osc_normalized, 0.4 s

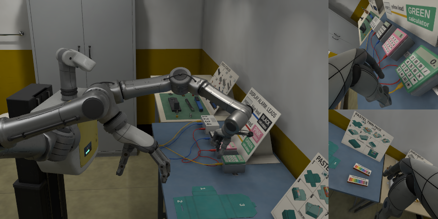R 442 -450 378, 0 0 -100, 100 0 0, 104, tips 9 -10 133, 25 112 135, 6 113 135, -11 113 131. L 659 246 92, -24 -6 -97, 24 -97 0, 10, tips 17 -32 122, 18 -69 124, 7 -47 80, -11 -44 71. Base. Camera 619 -1275 886, -13 92 -36, 99 15 1

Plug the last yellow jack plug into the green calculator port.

[0.000, 0.000, 0.000, 0.000, 0.000, 0.000, -1.00, 0.000, 0.000, 0.000, 0.000, 0.000, 0.000, 0.000, 0.000, 0.000, 0.000, 0.000, 0.000, 0.018, -0.001, 0.389, 0.000, 0.000, 0.000, 0.82, 0.000, 0.000, 0.000, 0.000, 0.000, 0.000, 0.000, 0.000, 0.000, 0.000, 0.000, 0.000, 0.000, 0.000, 0.000]
